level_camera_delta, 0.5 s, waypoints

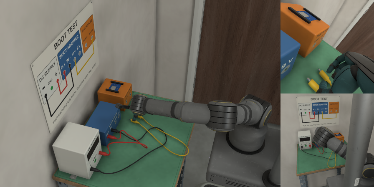R -28 1029 994, -22 97 8, 34 0 94, 12, tips 14 22 90, 14 57 92, 5 37 63. Base. Camera 1061, -1 67 74, 100 1 0

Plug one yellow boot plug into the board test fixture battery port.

R503501489500518499501t500501500i500500500m499500500 B500500500
